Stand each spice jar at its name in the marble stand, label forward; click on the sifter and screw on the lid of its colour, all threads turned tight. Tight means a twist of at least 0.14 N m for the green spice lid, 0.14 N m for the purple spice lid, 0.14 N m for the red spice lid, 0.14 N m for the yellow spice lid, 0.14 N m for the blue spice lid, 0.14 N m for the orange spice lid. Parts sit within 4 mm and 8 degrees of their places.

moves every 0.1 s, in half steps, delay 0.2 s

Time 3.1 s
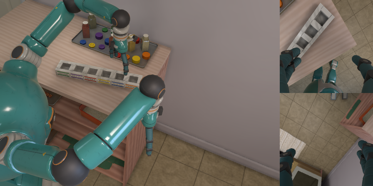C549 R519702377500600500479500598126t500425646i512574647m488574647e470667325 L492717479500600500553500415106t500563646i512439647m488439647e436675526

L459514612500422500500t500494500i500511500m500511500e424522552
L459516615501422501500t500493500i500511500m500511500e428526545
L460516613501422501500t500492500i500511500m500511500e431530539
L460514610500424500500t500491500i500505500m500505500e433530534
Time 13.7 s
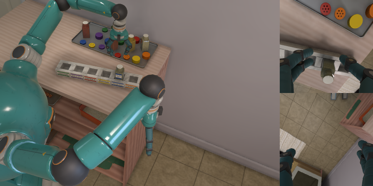C549 R519702377500600500479500598126t500425646i512574647m488574647e470667325 L489735519501600500600499505054t500536645i512465646m488465646e420684542

L486500621501468499500
L486500621501468499500
L486502621501468501500
L486502621501468501500
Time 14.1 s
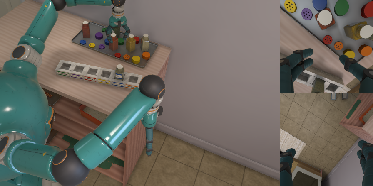C549 R519702377500600500479500598126t500425646i512574647m488574647e470667325 L486734546501600500596499529054t500536645i512465646m488465646e412687545

L486502621503468500500
L487502614503470500500
L490500605503472500500e541502486
L492500582503478500500
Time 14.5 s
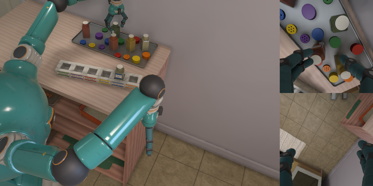C549 R519702377500600500479500598126t500425646i512574647m488574647e470667325 L482735573500600500586500551054t500536645i512465646m488465646e413690546

L495498553503486500500
L498500526
hold
hold
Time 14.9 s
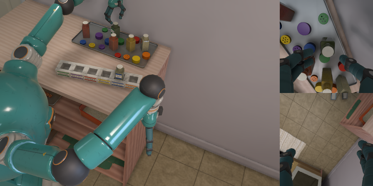C549 R519702377500600500479500598126t500425646i512574647m488574647e470667325 L480735588500600500577500563054t500536645i512465646m488465646e422691543

hold
hold
L503516500499496499500
L504536501499492499500
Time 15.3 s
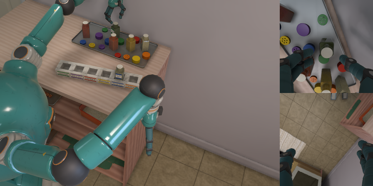C549 R519702377500600500479500598126t500425646i512574647m488574647e470667325 L480735588499600501577500563054t500536645i512465646m488465646e423691543

L501552501
L500558500499498501500
L500552500
L501538499
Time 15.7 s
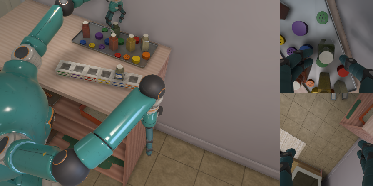C549 R519702377500600500479500598126t500425646i512574647m488574647e470667325 L480744588500600500575500566054t500536645i512465646m488465646e421693544

L500520500
hold
hold
hold
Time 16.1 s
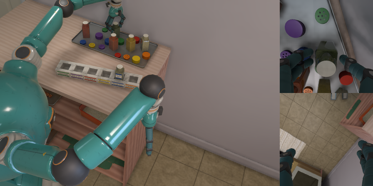C549 R519702377500600500479500598126t500425646i512574647m488574647e470667325 L481751589499600500575501566054t500536645i512465646m488465646e420696546

hold
Lt500495500i500505500m500505500
hold
Lt500495500
Lt500495500i500505500m500505500
Lt500495500i500505500
Lt500495500m500504500
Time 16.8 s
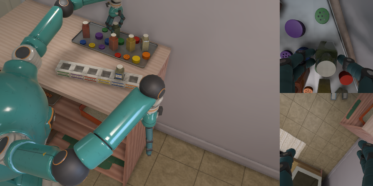C549 R519702377500600500479500598126t500425646i512574647m488574647e470667325 L481750589499600500575501566045t500531645i512469646m488469646e420696546

Lt500499500i500500501m500500501
Lt500492498i500506499m500506499
Lt500484495i500513497m500512497
Lt500478492i500517495m500517495
hold
Lt500478493i500518495m500517495
hold
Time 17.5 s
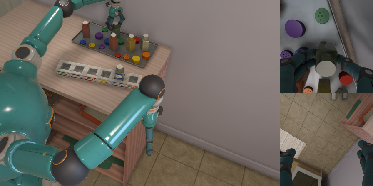C549 R519702377500600500479500598126t500425646i512574647m488574647e470667325 L481750589499600500575501566038t500527645i512472647m488472646e420696546

Lt500479493
hold
L500488500
L500466497
L498442493501498499500
L495424487
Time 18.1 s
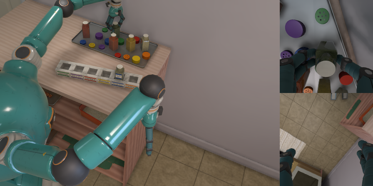C549 R519702377500600500479500598126t500425646i512574647m488574647e470667325 L481750589499600500575501566037t500527645i512472647m488472646e420696546

L491416475500496500500
L486416462499492501500
L480424446499490501500
L473436429500486500500
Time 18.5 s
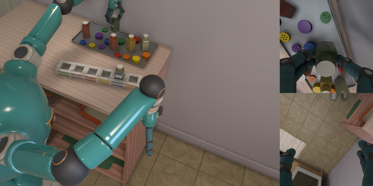C549 R519702377500600500479500598126t500425646i512574647m488574647e470667325 L480734585500600500574500568037t500527645i512472647m488472646e419691544

L467448415500484500500e435482511
L464462404497482500500
L462478394497480500500
L461490390499478501500
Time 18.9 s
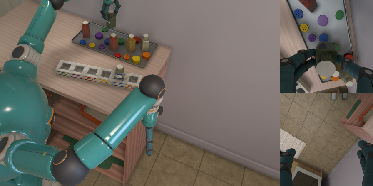C549 R519702377500600500479500598126t500425646i512574647m488574647e470667325 L474720571500600501567500575037t500527645i512472647m488472646e408686546

L459496385499478501500
L457500384497480500500
L457500384496478502500
L459500385496478502500
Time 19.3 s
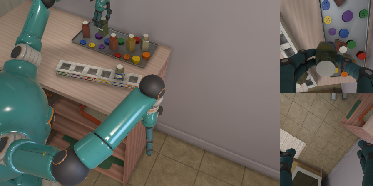C549 R519702377500600500479500598126t500425646i512574647m488574647e470667325 L466717547500600502554499584037t500527645i512472647m488472646e397687548

L459500388497480500500
L461500392499480501500
L467500409497482503500
L476500434496488502500
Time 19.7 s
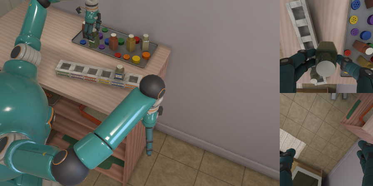C549 R519702377500600500479500598126t500425646i512574647m488574647e470667325 L457717522501600502540498592037t500527645i512472647m488472646e393688549

L487500461496494502500
hold
hold
L501500499
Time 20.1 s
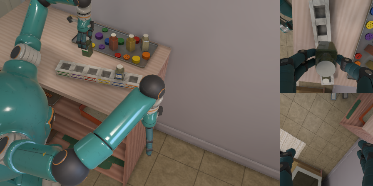C549 R519702377500600500479500598126t500425646i512574647m488574647e470667325 L451717507501600501530499595037t500527645i512472647m488472646e395686548

hold
B495500505
B483498518
B469496534
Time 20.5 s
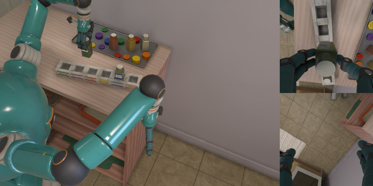C549 R519702377500600500479500598126t500425646i512574647m488574647e470667325 L451717507500600500530500595037t500527645i512472647m488472646e396686548

B461495543
B463496539
B475497526
hold
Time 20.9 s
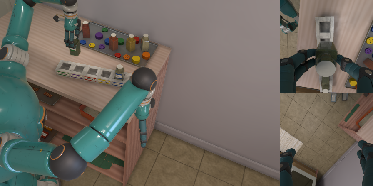C549 R511702386500600500471500596126t500425646i512574647m488574647e466667330 L432717509500600500522500598037t500527645i512472647m488472646e373686545

L511502502
hold
hold
hold
